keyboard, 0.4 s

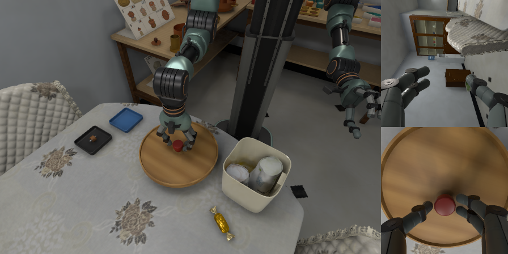R -48 529 400, 0 100 0, 98 0 -22, 38, tips 0 -28 146, 12 27 147, -12 27 147. L 454 401 368, -19 3 -98, 1 100 3, 61, tips 0 45 146, 12 -33 147, -12 -32 147. Base. Camera 611, -1 75 66, 100 1 0

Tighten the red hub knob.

R> a1 s1 q47 L> x1
